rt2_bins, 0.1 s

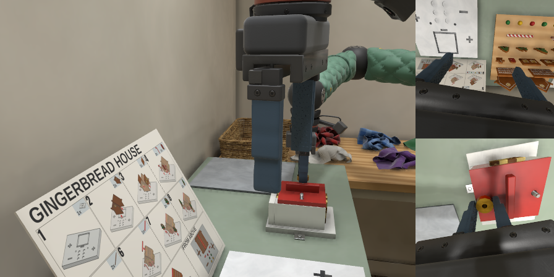R 627 22 106, 0 0 -100, -27 96 0, 29. L 519 631 347, 0 0 -100, 0 100 0, 110. Base. Camera 436 968 453, 42 -87 -25, -90 -43 -2

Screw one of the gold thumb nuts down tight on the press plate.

0 128 128 127 128 128 128 208 128 128 128 128 128 128 0 128 128 128
